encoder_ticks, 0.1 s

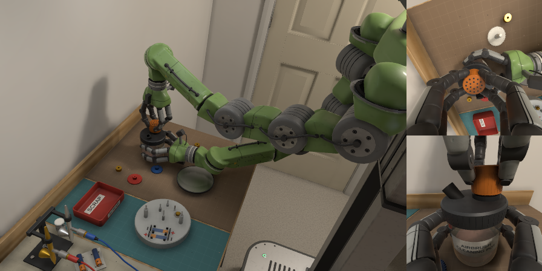R joints -36 -1 40 45 81 44 -10, 679 45 51, 99 -4 -12, -4 -100 0, 73, tips 18 -44 146, 18 45 147, -18 46 146, -18 -45 146. L joints -16 64 -3 50 122 145 121, 671 27 131, 0 0 -100, -95 30 1, 14, tips 19 14 145, 18 -16 145, -18 -18 146, -18 17 145. Torso joints 648. Base. Camera 264 901 828, 20 -77 -60, -93 -34 12
1639,2036,2501,2555,2974,2548,1937,73,18,-44,146,18,45,147,-18,46,146,-18,-45,146,1863,2778,2010,2622,3437,3697,3423,14,19,14,145,18,-16,145,-18,-18,146,-18,17,145,648,0,0,2048

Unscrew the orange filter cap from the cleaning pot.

1638,2037,2498,2556,2971,2549,1942,58,18,-13,140,18,-1,134,-18,0,135,-18,1,133,1863,2780,2008,2620,3437,3698,3440,14,19,15,145,18,-17,145,-18,-19,146,-18,18,145,648,0,0,2048
